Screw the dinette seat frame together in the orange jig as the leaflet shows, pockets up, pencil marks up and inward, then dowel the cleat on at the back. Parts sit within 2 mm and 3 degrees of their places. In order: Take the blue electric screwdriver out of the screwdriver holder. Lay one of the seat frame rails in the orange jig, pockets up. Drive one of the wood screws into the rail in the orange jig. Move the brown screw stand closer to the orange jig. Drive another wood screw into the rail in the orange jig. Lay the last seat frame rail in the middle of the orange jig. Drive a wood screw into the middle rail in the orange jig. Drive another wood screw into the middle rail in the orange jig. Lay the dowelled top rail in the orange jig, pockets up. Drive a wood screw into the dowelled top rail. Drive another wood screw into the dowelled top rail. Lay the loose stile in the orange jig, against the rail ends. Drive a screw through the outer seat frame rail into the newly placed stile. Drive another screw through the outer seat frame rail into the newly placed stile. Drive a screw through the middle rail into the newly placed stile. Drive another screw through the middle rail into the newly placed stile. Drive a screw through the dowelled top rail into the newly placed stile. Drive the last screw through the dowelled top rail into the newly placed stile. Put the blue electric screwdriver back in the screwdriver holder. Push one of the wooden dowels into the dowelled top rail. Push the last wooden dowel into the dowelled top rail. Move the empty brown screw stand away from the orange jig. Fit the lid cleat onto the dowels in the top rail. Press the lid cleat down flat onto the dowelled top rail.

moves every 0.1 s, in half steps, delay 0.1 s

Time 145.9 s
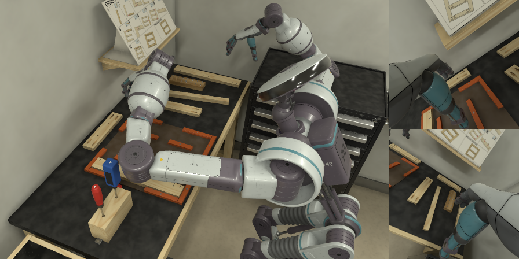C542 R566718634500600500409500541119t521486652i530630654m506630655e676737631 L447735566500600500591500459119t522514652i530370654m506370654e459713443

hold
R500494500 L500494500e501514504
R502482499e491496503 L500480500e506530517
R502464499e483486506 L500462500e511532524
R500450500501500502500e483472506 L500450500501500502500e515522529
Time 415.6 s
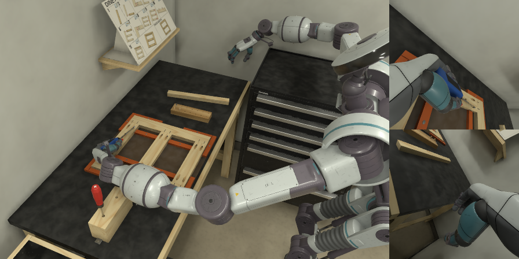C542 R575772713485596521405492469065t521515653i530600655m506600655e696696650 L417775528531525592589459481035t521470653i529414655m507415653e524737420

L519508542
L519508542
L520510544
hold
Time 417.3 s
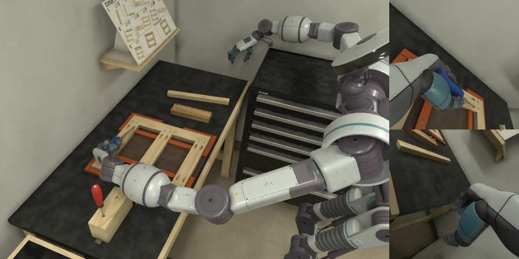C542 R575772713485596521405492469065t521515653i530600655m506600655e696696650 L417775529531525592589458481035t526470653i528413655m506417652e524737420

L489486476
L482476457
L481458454
L489442464499500503500e490470467
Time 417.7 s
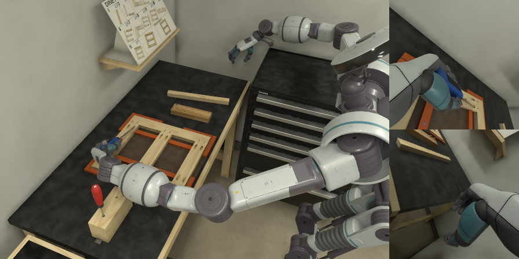C542 R576773715485597521405492469065t521515653i530600655m506600655e697696650 L415772525533525591589459480035t520470653i529414655m507415653e524735418

L507428491493502505500e491458457
L524420515488502509500e491452450
L545418541483502511500e491442450
L563424556476502515500e490430455
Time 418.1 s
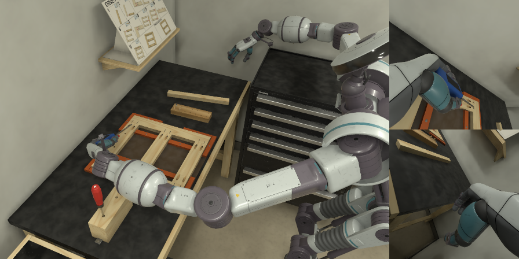C542 R575772714485597521405492469065t521515653i530600655m506600655e696696650 L418756524531533589591462482035t520470653i529414655m507415653e522726408

L577430572473502518500e487420469
L583432583469502520500e483414489
L586440590467504520500e479414514
L585438593467506520500e477416536
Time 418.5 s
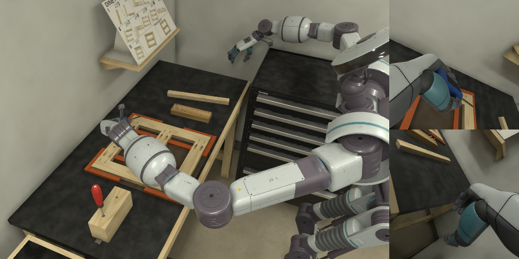C542 R575772714485597521405492469065t521515653i530600655m506600655e696696650 L434743541526556579595472488035t520470653i529414655m507415653e519709404

L583440595466508519500e479422554
L582444598466510519500e480428573
L581446600466512519500e483428587
L582450602464514519500e487428600
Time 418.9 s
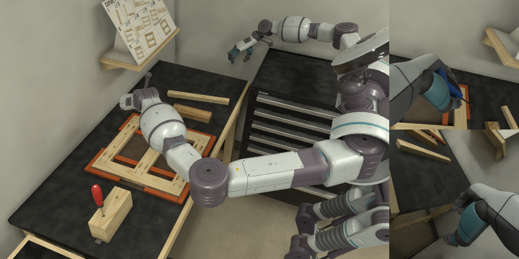C542 R575772714485597521405492469065t521515653i530600655m506600655e696696650 L451733560522575562598482487035t520470653i529414655m507415653e515694418

L584452604464514519500e494430606
L585454605465514521500e501430614
L585460605465516521500e508434623
L586462607465518521500e518432632
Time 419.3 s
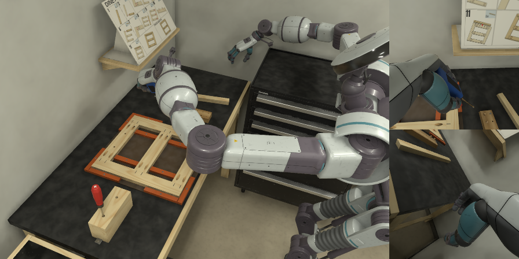C542 R575772714485597521405492469065t521515653i530600655m506600655e696696650 L466726578516589542598491481035t520470653i529414655m507415653e514680441

L589468606465518521500e527436635
L589470606466518523500e538440639
L583480595467516520500e543454631
L576482585473514518500e545462613
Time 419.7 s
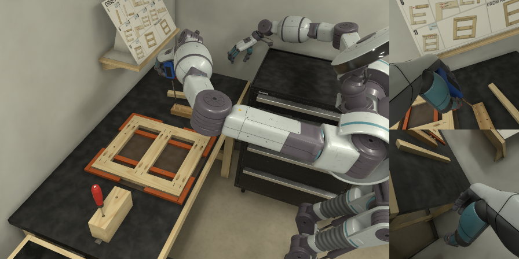C542 R575772714485597521405492469065t521515653i530600655m506600655e696696650 L483720599506598517595500470035t520470653i529414655m507415653e521668469

L557488562479512514500e539470584
L538494541486508509500
L516492520493504505500
L506498504
